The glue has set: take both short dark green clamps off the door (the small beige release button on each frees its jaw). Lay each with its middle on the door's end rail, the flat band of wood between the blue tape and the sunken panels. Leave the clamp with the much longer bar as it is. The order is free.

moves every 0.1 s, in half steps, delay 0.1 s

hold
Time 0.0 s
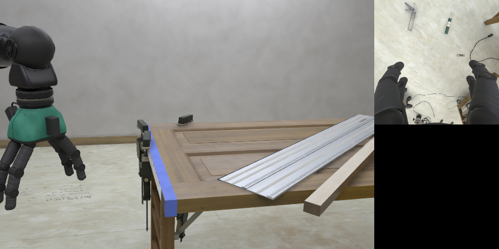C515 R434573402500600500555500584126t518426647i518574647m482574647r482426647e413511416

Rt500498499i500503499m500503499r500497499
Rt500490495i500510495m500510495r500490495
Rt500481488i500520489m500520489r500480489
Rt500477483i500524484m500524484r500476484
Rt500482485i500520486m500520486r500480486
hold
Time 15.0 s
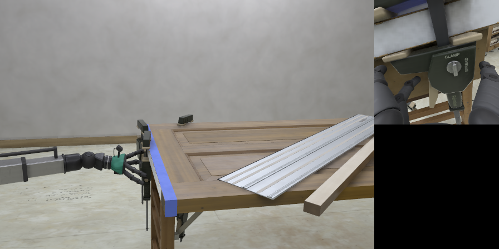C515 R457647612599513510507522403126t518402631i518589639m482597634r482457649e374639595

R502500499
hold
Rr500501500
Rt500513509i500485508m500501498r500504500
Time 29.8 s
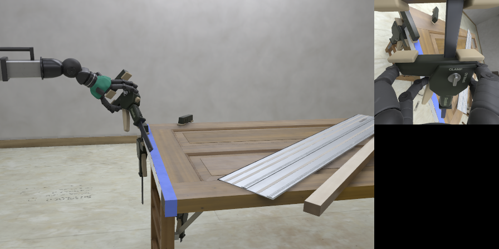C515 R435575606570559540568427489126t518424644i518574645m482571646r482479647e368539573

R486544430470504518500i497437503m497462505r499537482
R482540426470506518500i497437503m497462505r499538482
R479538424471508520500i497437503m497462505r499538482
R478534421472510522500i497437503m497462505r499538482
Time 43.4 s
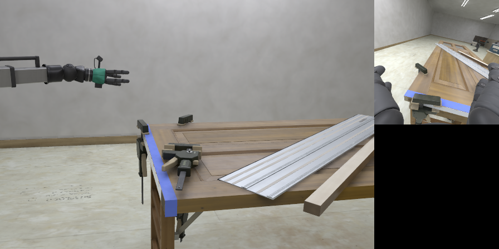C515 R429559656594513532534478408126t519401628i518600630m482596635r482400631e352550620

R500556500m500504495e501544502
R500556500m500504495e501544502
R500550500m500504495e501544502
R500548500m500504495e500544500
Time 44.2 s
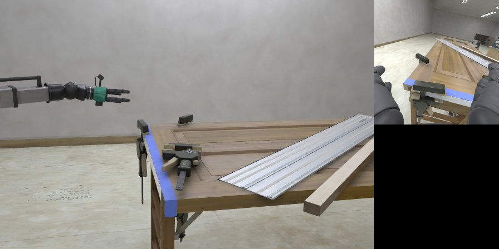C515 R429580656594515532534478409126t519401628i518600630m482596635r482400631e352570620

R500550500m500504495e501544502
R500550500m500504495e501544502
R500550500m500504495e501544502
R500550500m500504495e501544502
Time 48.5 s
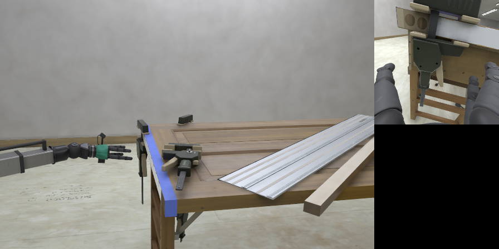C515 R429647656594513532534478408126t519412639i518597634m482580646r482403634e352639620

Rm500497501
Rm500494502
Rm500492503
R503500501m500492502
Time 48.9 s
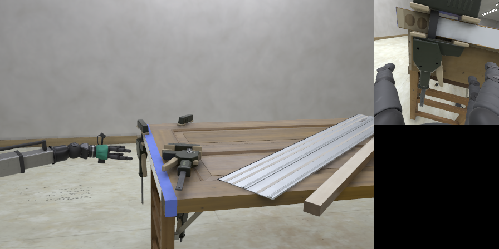C515 R429647656594513532534478408126t519412639i518597634m482576647r482403634e352639620

R512500504m500493502
R523500508500502500500m500493501
R534500515m500493501
R543498518500504500500m500493501
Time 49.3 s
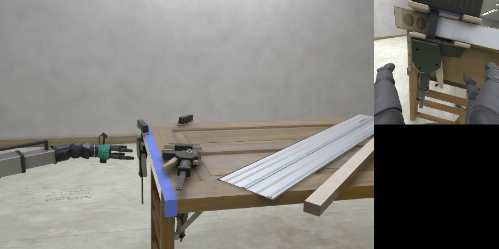C515 R431647657594513531533478408126t519412639i518597634m482567649r482403634e354639621

R548498518m500493501
R547498516m500493500
R542498514500500500500m500494500
R536500510m500494500
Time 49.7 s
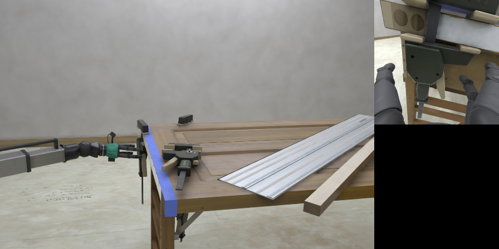C515 R441647661595513530532478408126t519412639i518597634m482558651r482403634e364639627

R524500508m500494499
R515500505m500494499
Rm500494499
Rm500494499
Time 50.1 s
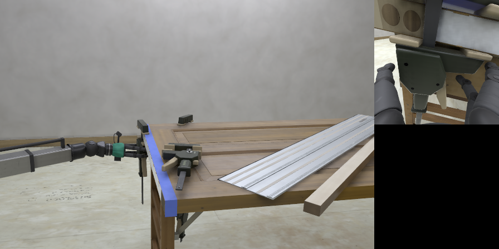C515 R447647663595513530532478408126t519412639i518597634m482550650r482403634e369639629

Rm500494499
Rm500494498
Rt500512506i500500499m500503498r500500499
Rm500497498r500500498
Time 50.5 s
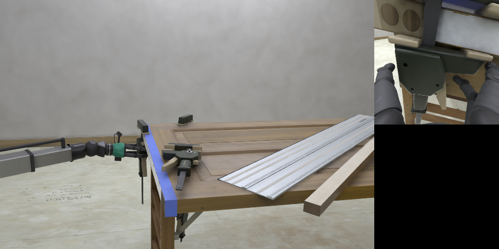C515 R447647663595513530532478408126t519412639i518597634m482543648r482403634e369639629

Rm500496499
Ri500498500m500496500r500502500
Rt500497498i500497501m500495500r500505502
Ri500496501m500495500r500505503
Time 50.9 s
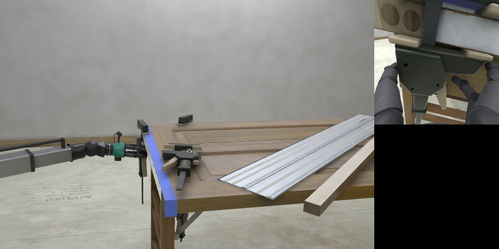C515 R447647663595513530532478408126t519423645i518596633m482540647r482404633e369639629

Ri500496503m500495500r500505504
Ri500495504m500495500r500505504
Ri500495504m500495500r500505504
Ri500493505m500495500r500506504
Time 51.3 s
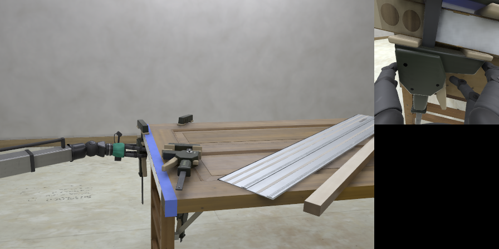C515 R447647663595513530532478408126t519420643i518591636m482535647r482410637e369639629

Ri500493505m500495500r500506504
Ri500494504m500495500r500506504
Ri500499500m500494499r500505503
Ri500499500m500495500r500502501
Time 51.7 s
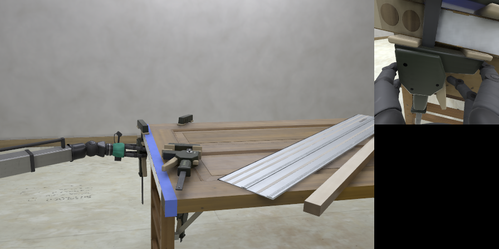C515 R447647663595513529532478408126t519420643i518585640m482529647r482417641e369639629

Rm500495500r500501500
Rm500495500r500500499
Rt500514505i500493503m500494498r500508503
Rt500525508i500477509m500481493r500524509
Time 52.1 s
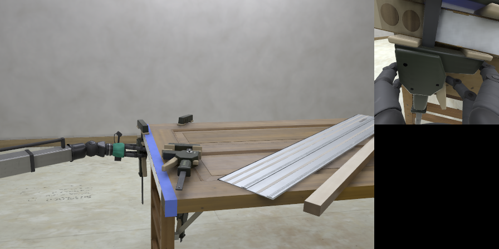C515 R447647663595513530532478408126t519420643i518585640m482524647r482417641e369639629

Rt500535507i500459511m500466484r500542510
Rt500538505i500447510m500457476r500553508
Ri500447509m500456475r500549506
Rt499535504i500450509r500542505
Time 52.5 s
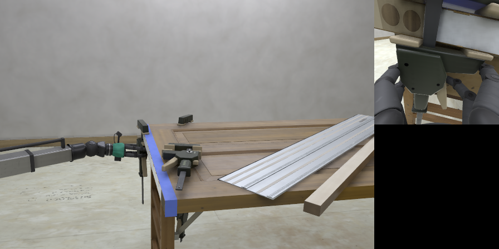C515 R447647663595513530532479408126t519431646i518581641m482524646r482428646e369639629

Ri500450509
Rr500541505
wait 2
R497504499499500503500
R495510498498500505500i500450509m500457476r500540505
R493514498496500506500
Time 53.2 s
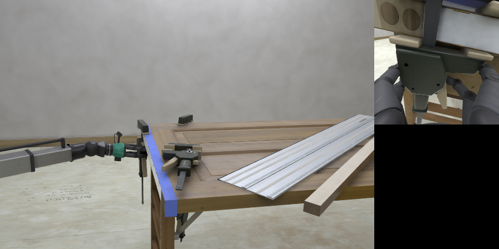C515 R447648663595514529532479408126t518430646i518581641m482524646r482428646e369639629

R493516498497500508500
R495510498i500449509m500457477r500539505
R497504499
hold
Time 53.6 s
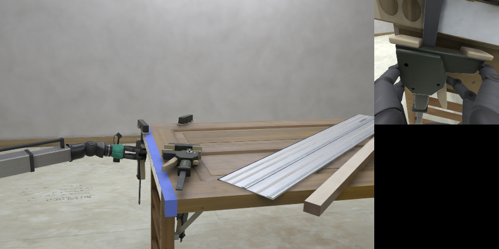C515 R445651662594518529533479408126t518430646i518581641m482524646r482428646e368639629

Rr500538505
Rt500531505i500455510m500464484r500531506
Rt500523505i500467510m500473490r500518505
R500498500t500516504i500477508m500481494r500507502
R502498499502500499500t500512504i500483507m500486496r500503501
R502498499504500500500t500509504i500486506m500490498r500501501
R502494499509500501500t500508503i500489505m500492498r500502501
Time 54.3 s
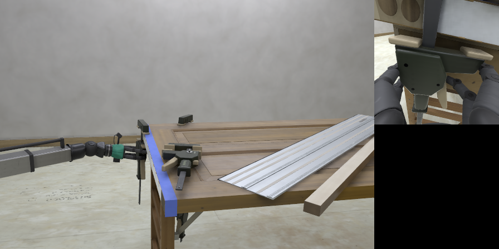C515 R446650662594518529532480408126t518427645i518582641m482525647r482423644e368639629

R503490501517500500500t501507503i500492504m500494498r500502501
R504486500523500500500t501507502i500493503m500495498r500503501
R506486500526500501500t501506502i500494503m500496499r500502501
R504486500526500501500t500505502i500495502
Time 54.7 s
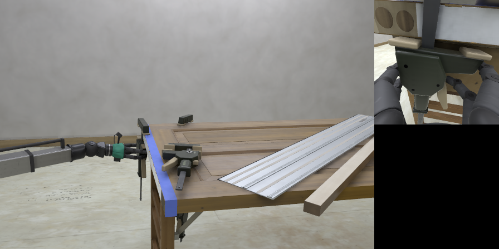C515 R447648663594514531532492406126t519426645i518582641m482525647r482421643e369639628

R505488502522500500500i500499501m500496499r500501501
R503494501513500501500i500501500m500496499
hold
hold
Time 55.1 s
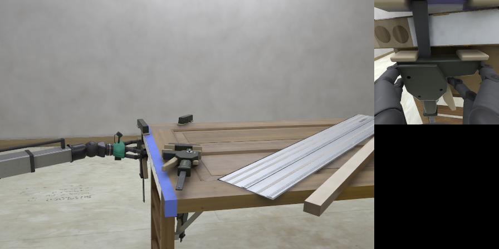C515 R447646663594510533533504406126t518426645i518583641m482528647r482422644e370639627

Rm500495499r500499500
Rt501510504i500487506m500482495r500510504
R502500499500500500500t501522505i499469509m500468487r500528507
Rt501535505i499451509m500455477r500547506
R502500499500500500500t500539505i499451508m500455475r500543503
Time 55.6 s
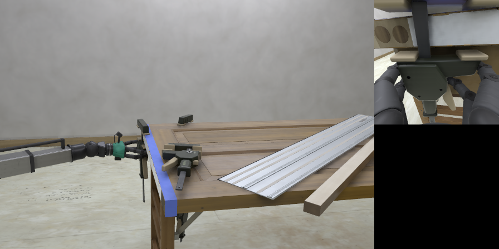C515 R447646663594510533533503406126t518428646i518579642m482525647r482431647e370639627

R503500497495500498500
R503498492488500496500
R500500489488500496500m500457478
R491500488490500497500
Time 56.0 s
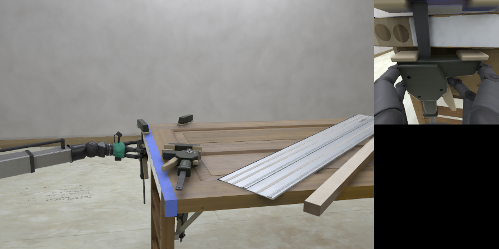C515 R447645662594510532533497406126t518429646i518578642m482525647r482433647e370639626

R473500487
R456498485
R446496482
R444498483
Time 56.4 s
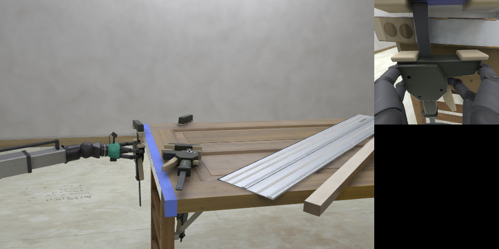C515 R441646658594510532533494406126t518429646i518578642m482526647r482433647e365639624

R452498486
R466498490
R483498494t501536504i499454507
hold
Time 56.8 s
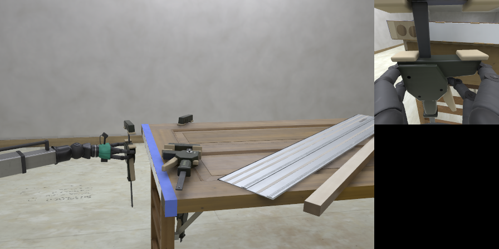C515 R432645655594510532533494406126t518429646i518578642m482526647r482433647e355639620

Ri499454508m499458479
hold
R499498498
R499496498
R499490498
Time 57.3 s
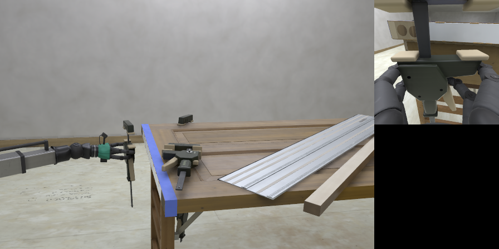C515 R431645655594510532533494406126t519430646i518579642m482526647r482433647e354639620

R500482500e500484500
R498476501e498478501
R498470501e498472501
R499462498e500466500
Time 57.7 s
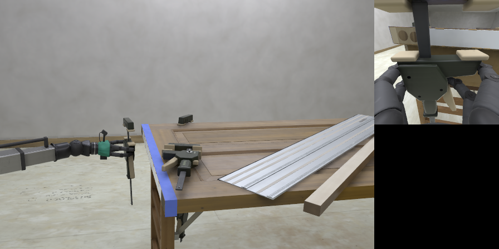C515 R431641655594510532533494406126t519430646i518579642m482526647r482433647e354636620

R499456498i499455508m499458480r499539503e500460500
R500452500e500456500
R500448500e500456500
R500442500t501534505i499455508m499457479r499539503e498456501
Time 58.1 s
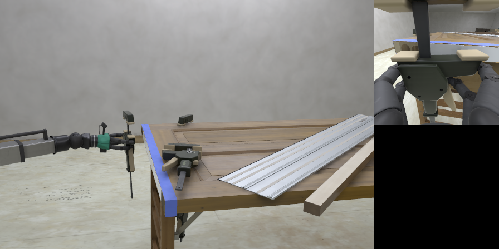C515 R431632655594510532533494406126t519430646i518579642m482526647r482433647e354627619

R497444499e498456501
R498448501e498456501
R500448500e500456500
R500450500e500456500
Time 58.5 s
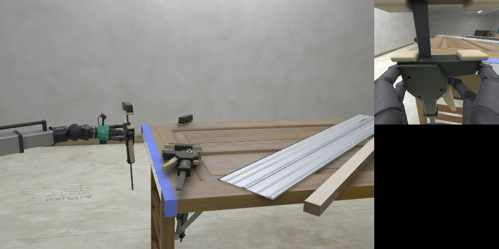C515 R431621655594508532533494406126t519429646i518579642m482526647r482433647e354617620

R499448498e500456500
R499448498i499456508m499457480r499539503e500456500
R500448500e500456500
R500450500e501456502
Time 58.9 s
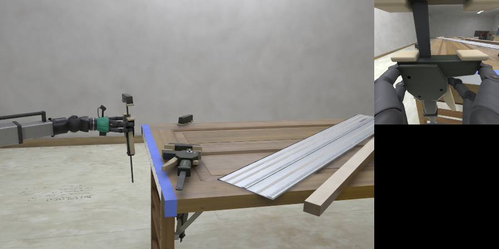C515 R431611655594508532533494406126t519430646i518579642m482526647r482433647e354607619

R498448501i499456508m499456478r499539503e498456501
R497448499e498456501
R499452498i499456508m499457479r499539503e500456500
R500450500e500456500
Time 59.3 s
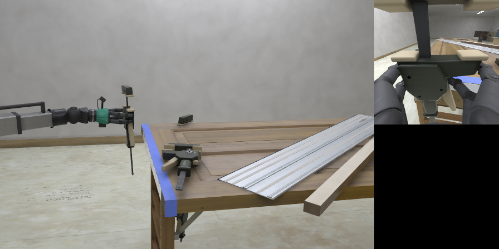C515 R431601655594508532533494406126t519430646i518579642m482526647r482433647e354597620

R500448500e501456502
R500448500e500456500
R499448498e500456500
R497452499i499456508m499457479e500456500
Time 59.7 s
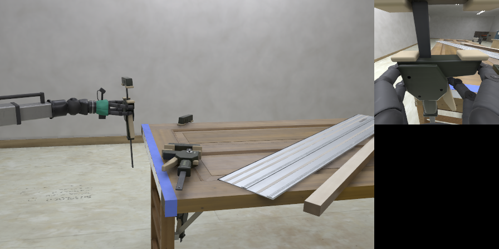C515 R432591655594508532533494406126t519430646i518579642m482526647r482433647e354587620

R498450501i499457508m499457479e500456500
R500450500e501456502
R500450500e500456500
R499448498e500456500
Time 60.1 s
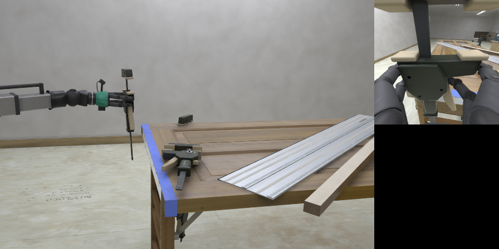C515 R431581655594508532533494406126t519430646i518579642m482526647r482433647e354577620

R499448498e500456500
R500450500e500456500
R498450501i499457508m499457480r499538503e501456502
R498450501e498456501
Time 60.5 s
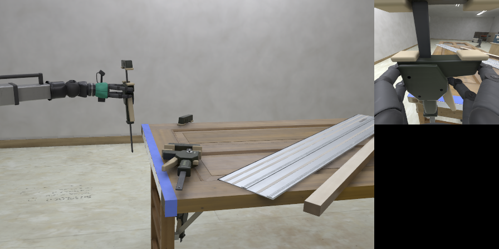C515 R432571655594508532533494406126t519430646i518579642m482526647r482433647e354567619

R499450498e500456500
R499450498e500456500
R499450498t500533505i499457508m499457480r499538503e500456500
R498448501i499458508m499457480r499538503e500456500
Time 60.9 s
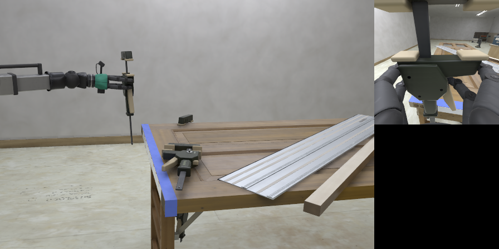C515 R431561655594508532533494406126t519430646i518579642m482526647r482433647e354557619

R500448500e501456502
R500452500e500456500
R499458498e500456500
R497464499e500458500
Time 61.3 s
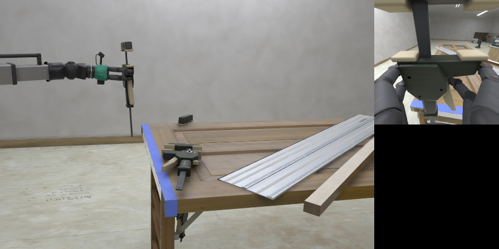C515 R432551655594509532533494406126t518430646i518579642m482526647r482433647e354547620

R498470501i499458508m499457480r499538503e500470500
R500480500i499458508m499457480r499538503e501482502
R500488500i499458508m499457480r499538503e500490500
Ri499458508m499457480r499538503
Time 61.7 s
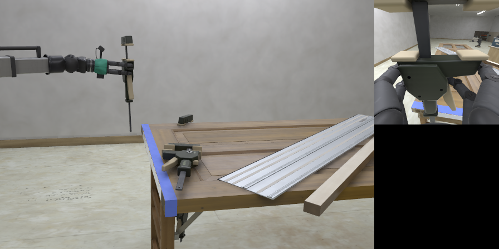C515 R431546655594510532533494406126t518430646i518579642m482526647r482433647e354540620

Ri499458508m499457480r499538503
Ri499458508m499457480r499538503
Ri499459508m499457481r499538503
Ri499459508m499457481r499538503
Ri499459508m499457480r499538503
R499494503499498498500i499459508m499457480r499538503
R498488507498496494500i498459508m499457481r499538503
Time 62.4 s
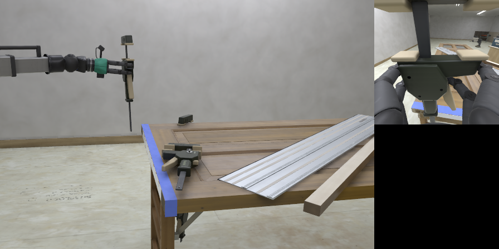C515 R431546655594510532533494406126t518430646i518579642m482526647r482433647e354539620

R497482514496490491500i498459508m499458481r499538503
R495476521495484487500i498459508m499457480r499538503
R493474526492478484500i498459508m499457480r499538503
R488476530487474484500i498459508m499457480r499538503
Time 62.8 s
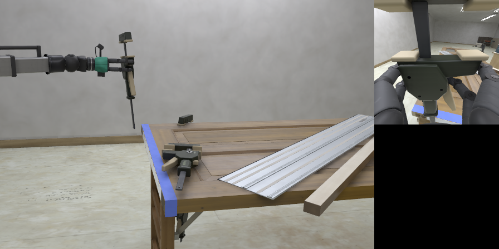C515 R431542659592504539539489409126t518430646i518579642m482526647r482433647e355539619

R484486532483474485500i498459508m499457480r499538503
R481492533483474485500i498459508m499457480r499538503
R480504531482472488500i498459508m499457480r499538503
R479514528480472493500i498460508m499457480r499538503
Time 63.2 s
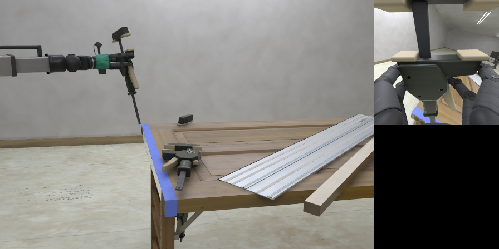C515 R427539666583499556554473420126t518429646i518579642m482526647r482433647e357539616

R478522521477474496500i498460508m499457480r499538503
R477530518476476499500t501532505i498460508m499457480r499538503
R479538512473478502500i498460508m499457480r499538503
R479544508472480505500i498460508m499457480r499538503
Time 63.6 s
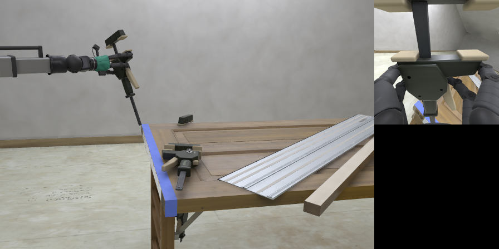C515 R422544672570507571567458438126t518429646i518579642m482526647r482433647e359539613

R480550499471482507500i498460508m499457480r499538503
R481554490471484509500i498460508m499457480r499538503
R483558483469486510500i498460508m499457480r499538503
R484560476468488512500i498460508m499457480r499538503
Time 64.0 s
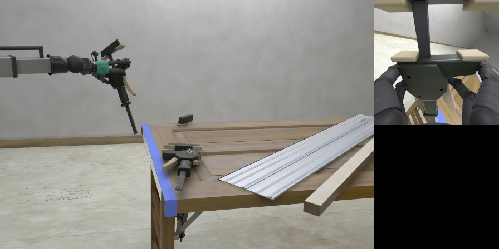C515 R418555672559526577575449459126t519429646i518579642m482526647r482433647e361539611

R486560469468490512500i498460508m499457480r499538503
R486560465469492514500i498461508m499457480r499538503
R488558458467496515500i498461508m499457480r499538503
R490558452467498515500i498461508m499457480r499538503
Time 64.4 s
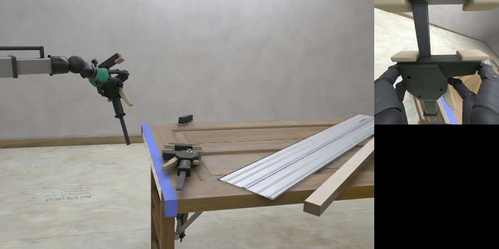C515 R414569666550548572582447478126t519429646i518579642m482526647r482433647e363539608

R488556447469500514500i498461508m499458481r499538503
R488554442470502516500i498461508m499458481r499538503
R489548438468502517500i498461508m499457480r499539503
R489544433468504517500i498461508m499457480r499539503
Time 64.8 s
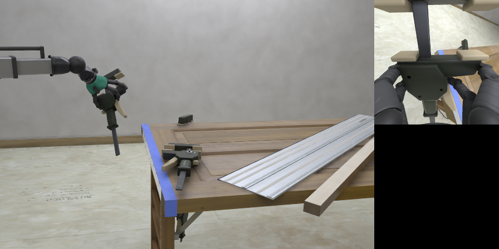C515 R412582654544569557587452491126t519429646i518579642m482526647r482433647e364540605

R488540430470506516500i498461508m499457480r499539503
R487538428470508516500i498461508m499458481r499539503
R484532427470508518500i498461508m499458481r499539503
R482528426470508518500i498462508m499457480r499539503
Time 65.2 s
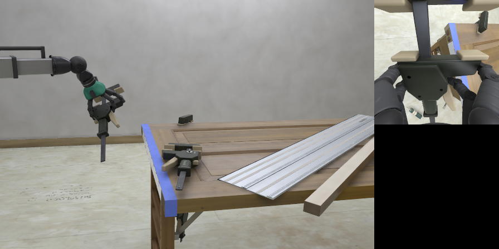C515 R410592638537586536592461498126t519429646i518579642m482526647r482433647e366539602

R480526426473510519500i498462508m499457480r499539503
R482522432476510520500i498462508m499458481r499539503
R491518448478508526500i498462508m499458481r499539503
R502514467482506531500i498462508m499458481r499539503
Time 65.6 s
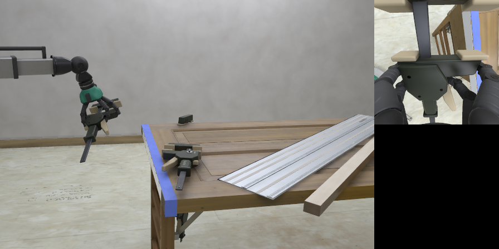C515 R406598621526595514596474499126t519429646i518579642m482526647r482433647e368539600

R519510482484504532500i498462508m499457480r499539503
R532506490484504532500i498462508m499457480r499539503
R553502499486504531500i498462508m499457480r499539503
R574498508486504531500i498462508m499458481r499539503
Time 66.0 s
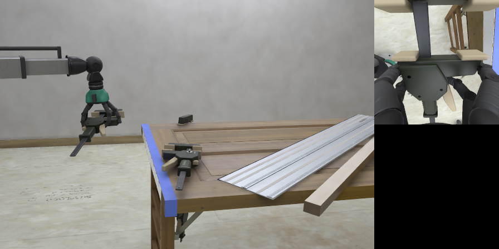C515 R409600615504600499600496497126t519429646i518579642m482526647r482433647e384539604

R588496517490504525500i498462508m499458481r499539503
R596494525495504515500i498462508m499458481r499539503
R595496530498502507500i498462508m499458481r499539503
R595498534i498463508m499458481r499539503
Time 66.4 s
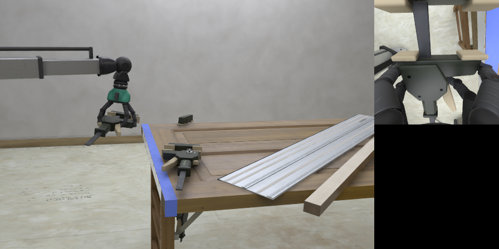C515 R427600619486599491599513493126t519430646i518579642m482526647r482433647e413539613

R594500539i498463508m499458481r499539503
R592500539i498463508m499458481r499540503
R591500542i498463508m499458481r499540503
R589500543i498463508m499458481r499540503
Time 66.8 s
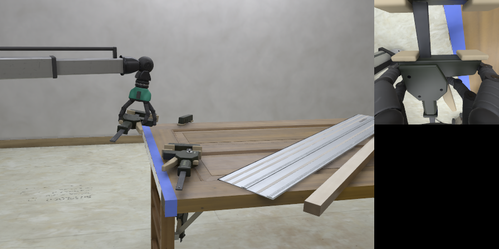C515 R447600627485598490599514493126t519430646i518579642m482526647r482433647e434539622

R585498542i498463508m499458481r499540503
R578498536i498463508m499458481r499540503
R565498530i498463508m499458481r499540503
R552500523i498463508m499458481r499540503
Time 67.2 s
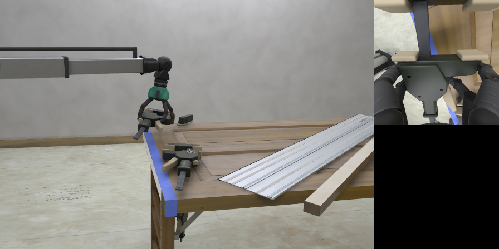C515 R466600637485598490599514493126t519430646i518579642m482526647r482434647e453539631

R534500517i498463508m499458481r499540503
R521500509i498463508m499458481r499540503
R508498505i498463508m499458481r499540503
Ri498463508m499458481r499540503
